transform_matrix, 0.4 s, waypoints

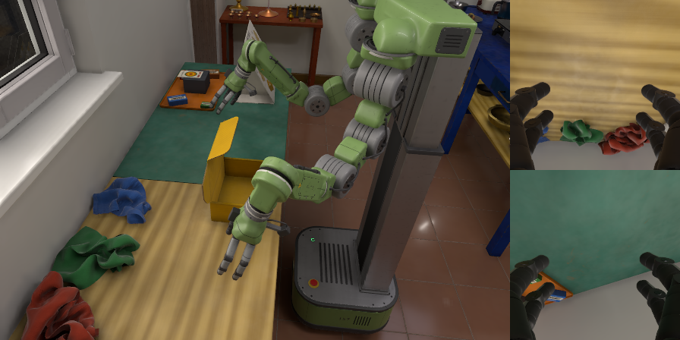R 579 -169 152, 49 -2 -87, 30 94 15, 103, tips 18 -60 147, 18 59 147, -18 59 147, -18 -59 147. L 427 568 161, 36 -1 -93, 0 100 0, 104, tips 19 61 147, 18 -59 147, -18 -59 147, -18 60 147. Base. Camera 328 1149 877, 7 -78 -62, -99 -10 2
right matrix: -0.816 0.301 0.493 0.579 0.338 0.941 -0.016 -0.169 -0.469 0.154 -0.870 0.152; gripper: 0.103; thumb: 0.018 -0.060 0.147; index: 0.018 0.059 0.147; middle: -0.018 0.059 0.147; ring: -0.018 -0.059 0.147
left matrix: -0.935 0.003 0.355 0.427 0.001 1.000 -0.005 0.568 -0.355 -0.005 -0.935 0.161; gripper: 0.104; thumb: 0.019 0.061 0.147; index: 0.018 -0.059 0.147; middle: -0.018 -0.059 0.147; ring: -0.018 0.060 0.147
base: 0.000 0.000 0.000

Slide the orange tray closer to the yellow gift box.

right matrix: -0.806 0.164 0.569 0.636 0.174 0.984 -0.038 -0.260 -0.566 0.068 -0.821 0.138; gripper: 0.075; thumb: 0.018 -0.049 0.147; index: 0.018 0.040 0.147; middle: -0.018 0.041 0.147; ring: -0.018 -0.039 0.147
left matrix: -0.935 0.002 0.356 0.426 0.000 1.000 -0.005 0.568 -0.356 -0.005 -0.935 0.160; gripper: 0.078; thumb: 0.019 0.050 0.147; index: 0.018 -0.041 0.147; middle: -0.018 -0.041 0.147; ring: -0.018 0.042 0.147
